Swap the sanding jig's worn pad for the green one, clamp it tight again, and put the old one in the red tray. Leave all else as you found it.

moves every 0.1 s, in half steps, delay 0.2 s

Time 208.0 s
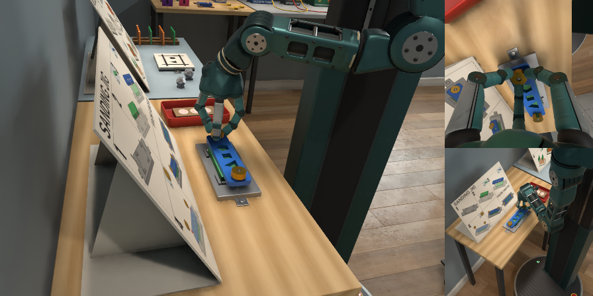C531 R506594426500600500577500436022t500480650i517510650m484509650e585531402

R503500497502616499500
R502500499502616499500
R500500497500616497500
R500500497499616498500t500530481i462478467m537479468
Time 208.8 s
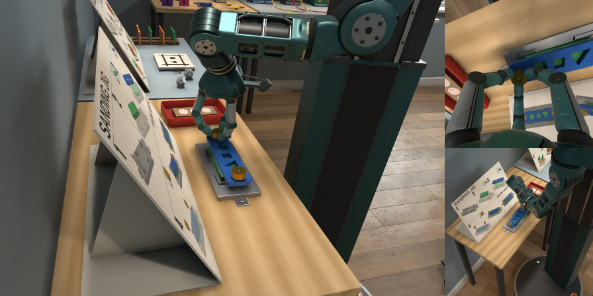C531 R506594426499600500444500417022t500480650i517510650m484510650e562526404

R502502499500462500500t500499499i501501499m499501499
R500502500500420500500t500497500i503501500m498501500
R500500500500394500500m498501500
R502498499500384500500t500498500i502501500
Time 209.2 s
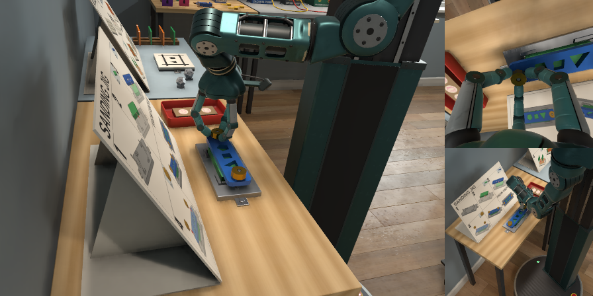C531 R506594426500600500458500409028t500477650i519511650m481511650e563526403

R502498499501384502500t500498501i503502501m497502501
R501498502501384502500t500497501i504502501m496502501
R501500502500390503500t500496501i504502501m496503501
R498500501500396503500t500497501i503502501
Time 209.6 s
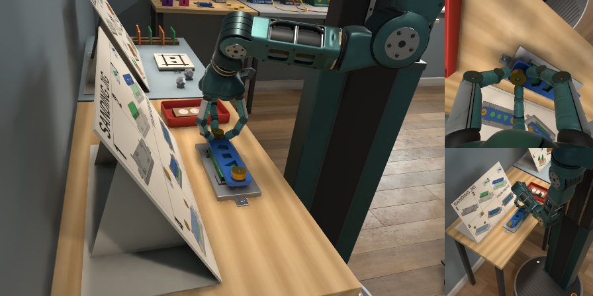C531 R506594426501600500537499407034t500474651i522513651m478512651e576529402

R498498501500416503500t500502501i498499501m502499501
R498498501500452503500t500509501i492496501m508496501
R500500500501482502500t500506498i491495497m509495497
Rt500500501i499500500m501500500
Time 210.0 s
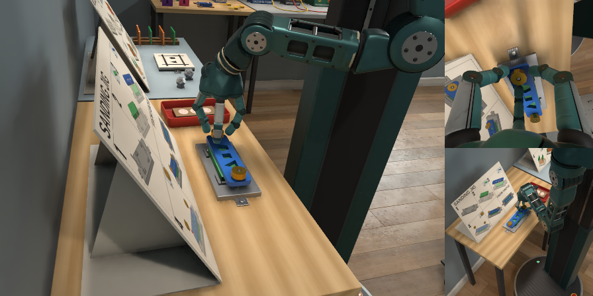C531 R506594426501600500587499450038t500473652i524514652m476514652e585531402

R500500500500502500500t500499500i498499500m502499500
R500498500498504501500t500514495i484491492m516491492
R500498500500518500500t500529484i466481476m534481476
R500500500500552500500t500538474i457475459m542476459
